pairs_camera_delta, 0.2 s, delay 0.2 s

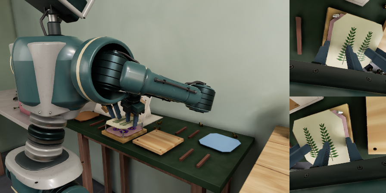R -63 120 985, -9 85 53, 72 42 -56, 38. L -145 102 1058, 31 93 17, 71 -11 -69, 39. Base. Camera 434, -2 -97 -25

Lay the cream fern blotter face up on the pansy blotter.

R: position x=-3 y=+15 z=+6 rotation rx=+0.8 ry=-0.5 rz=+0.6 grip=-1 | L: position x=+3 y=+17 z=+1 rotation rx=-0.7 ry=+0.2 rz=-0.7 grip=-1 | base forward=+0 left=+0 turn_left=+0.0
